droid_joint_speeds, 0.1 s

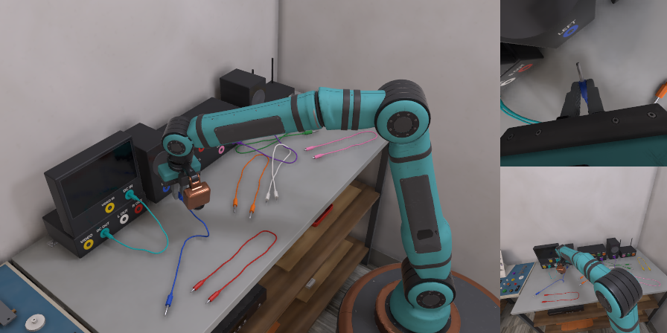R joints -25 13 94 -7 64 -128, 751 295 74, 19 -3 -98, -41 -91 -5, 12. Camera -19 1035 955, 46 -66 -60, -83 -56 -2

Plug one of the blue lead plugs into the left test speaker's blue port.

[0.00, 0.07, 0.13, 0.00, -0.14, 0.02, 1.00]
